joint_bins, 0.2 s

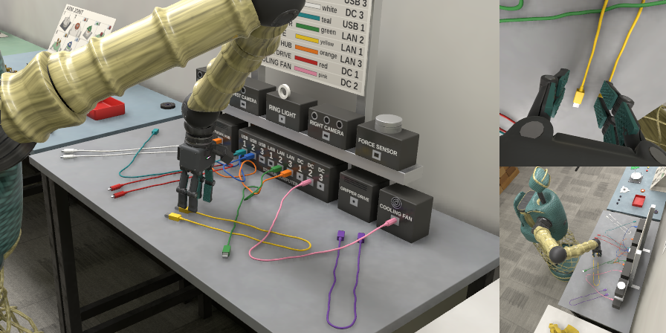R joints 125 37 34 127 -80 -44 -35, 567 -167 45, -3 8 -100, -96 -27 0, 53. Torso joints 643. Camera -379 -1265 751, 66 64 -39, 70 -71 1

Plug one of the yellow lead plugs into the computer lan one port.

124 128 128 128 123 129 132 64 128
